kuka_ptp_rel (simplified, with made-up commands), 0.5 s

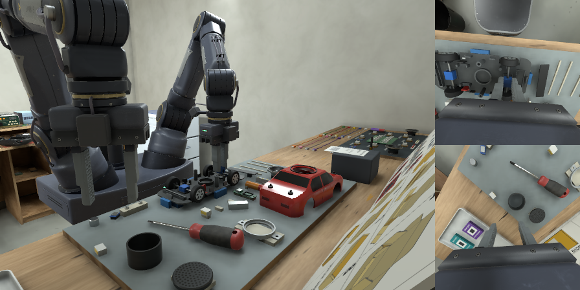R joints -1 30 -8 70 -16 78 40, 535 -320 145, 0 1 -100, 69 72 0, 48. L joints -23 28 4 106 -24 57 42, 405 66 64, 0 0 -100, 1 100 0, 17. Torso joints 405. Base. Camera 882 -495 298, -64 74 -23, 76 65 -1

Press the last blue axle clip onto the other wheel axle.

L: PTP_REL {A1 0.44, A2 1.27, A3 -0.22, A4 -0.01, A5 0.02, A6 -0.70, A7 -0.22}
L: GRIP(0.3)
